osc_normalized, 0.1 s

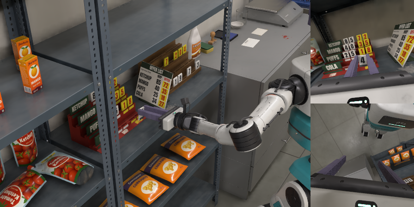R 334 -166 346, 0 0 -100, 0 100 0, 128. L 361 668 83, 83 55 -8, 54 -83 -9, 31. Base. Camera -1036 1142 1040, 79 -30 -53, -37 -93 -3

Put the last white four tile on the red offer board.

[0.000, 0.000, 0.000, 0.000, 0.000, 0.000, -1.00, -0.009, 0.108, -0.008, 0.006, 0.009, 0.010, 0.69, 0.000, 0.000, 0.000]
